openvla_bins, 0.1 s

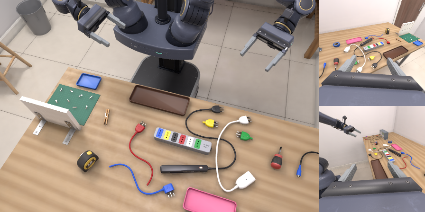R -165 -264 894, 84 54 1, -49 77 -42, 94. L 331 -159 838, -63 77 10, -66 -60 45, 92. Camera 891, -5 -52 -86

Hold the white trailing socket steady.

144 139 131 128 122 125 209 127 147 127 131 129 124 205
